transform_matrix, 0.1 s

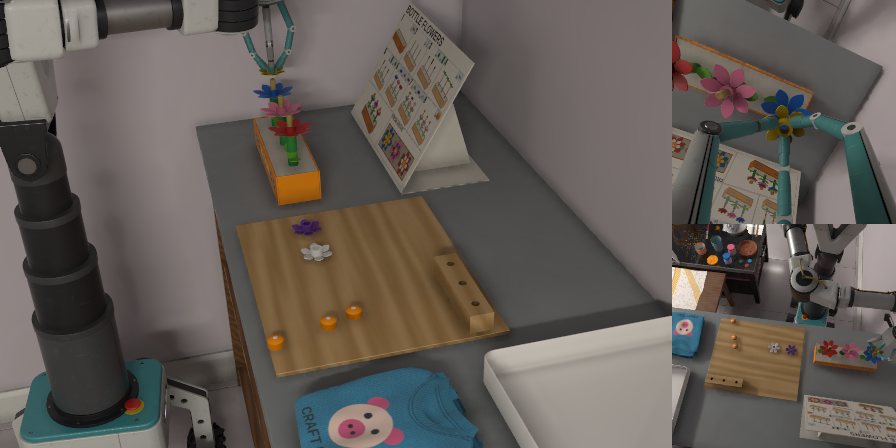R 462 292 1003, 1 0 -100, 3 100 0, 16, tips 0 -14 198, 13 7 199, -13 8 198. Base. Camera 401 -1555 1709, 8 85 -52, 99 -13 -5
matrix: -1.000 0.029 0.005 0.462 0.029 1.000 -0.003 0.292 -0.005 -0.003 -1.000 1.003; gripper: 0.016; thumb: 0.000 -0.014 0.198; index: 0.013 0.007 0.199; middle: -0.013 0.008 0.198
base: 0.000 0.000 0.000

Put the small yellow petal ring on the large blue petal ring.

matrix: -1.000 0.029 -0.007 0.461 0.029 1.000 0.004 0.292 0.007 0.004 -1.000 0.996; gripper: 0.001; thumb: 0.000 -0.007 0.196; index: -0.001 -0.001 0.194; middle: -0.001 0.003 0.194
